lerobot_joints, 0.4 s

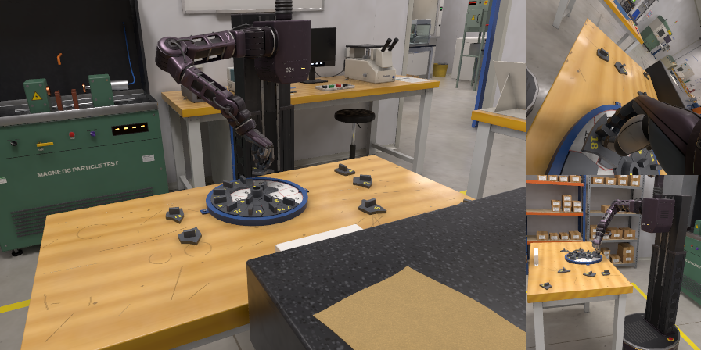R joints 89 90 -129 121 67 -23 -15, 339 -308 75, 5 -14 -99, 65 75 -7, 5, tips 13 29 105, 20 47 106, 5 47 105, -9 35 47, -18 35 42. Torso joints 700. Base. Camera 1317 -934 497, -78 50 -36, 55 83 -3
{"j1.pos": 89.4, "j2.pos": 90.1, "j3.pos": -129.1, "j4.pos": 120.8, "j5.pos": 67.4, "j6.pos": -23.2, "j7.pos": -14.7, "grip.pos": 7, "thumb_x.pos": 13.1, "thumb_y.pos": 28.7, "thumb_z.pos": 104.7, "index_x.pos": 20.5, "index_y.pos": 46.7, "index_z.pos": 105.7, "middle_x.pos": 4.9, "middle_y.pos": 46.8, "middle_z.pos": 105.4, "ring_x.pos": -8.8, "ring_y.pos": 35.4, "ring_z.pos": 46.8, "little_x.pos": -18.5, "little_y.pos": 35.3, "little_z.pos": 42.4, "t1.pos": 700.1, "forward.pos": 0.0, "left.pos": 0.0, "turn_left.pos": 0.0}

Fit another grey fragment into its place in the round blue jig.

{"j1.pos": 89.1, "j2.pos": 89.7, "j3.pos": -129.3, "j4.pos": 120.5, "j5.pos": 66.2, "j6.pos": -22.7, "j7.pos": -13.5, "grip.pos": 0, "thumb_x.pos": 14.1, "thumb_y.pos": 41.9, "thumb_z.pos": 100.6, "index_x.pos": 18.9, "index_y.pos": 39.9, "index_z.pos": 103.2, "middle_x.pos": 4.5, "middle_y.pos": 40.3, "middle_z.pos": 102.3, "ring_x.pos": -9.0, "ring_y.pos": 35.6, "ring_z.pos": 46.8, "little_x.pos": -18.1, "little_y.pos": 35.3, "little_z.pos": 42.2, "t1.pos": 700.1, "forward.pos": 0.1, "left.pos": -0.1, "turn_left.pos": 0.0}
